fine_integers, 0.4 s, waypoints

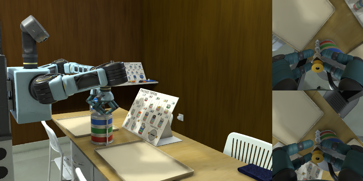R 409 -64 179, 1 0 -100, -64 77 -1, 16, tips 19 -16 109, 19 16 109, -19 18 111, -19 -19 111. L 443 114 180, 0 0 -100, 64 -77 0, 16, tips 18 16 109, 19 -16 109, -19 -19 111, -19 19 111. Base. Camera -167 -1255 524, 54 83 -16, 84 -54 1
40907,-6354,17912,-10742,29480,-67,1638,1857,-1632,10894,1857,1626,10902,-1857,1817,11059,-1857,-1870,11061,44270,11396,17958,29512,10686,-9,1579,1840,1625,10903,1857,-1574,10882,-1857,-1857,11051,-1857,1853,11050,0,0,0

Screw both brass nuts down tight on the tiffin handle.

41396,-6833,17853,-15730,27181,-60,3013,1857,-2332,10894,1857,2326,10902,-1857,1960,10509,-1857,-2060,10588,43832,11804,17860,27269,15676,-6,3052,1840,2325,10903,1857,-2374,10882,-1857,-1980,10570,-1857,1987,10592,-20,-1,1
